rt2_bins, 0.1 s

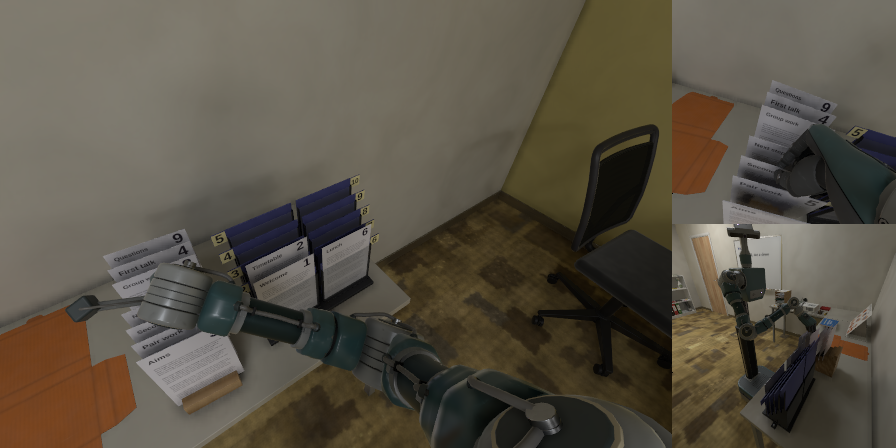R 549 66 251, 9 29 -95, 99 -16 5, 0, tips 15 40 124, 16 53 126, 6 44 74, -10 40 66, -22 39 60. Base. Camera 125 -45 770, 62 -38 -69, -52 -86 0

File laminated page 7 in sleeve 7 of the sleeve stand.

0 128 128 135 128 128 128 255 128 131 127 128 125 127 128 128 127 128 128 127 128 128 127 128 128 128
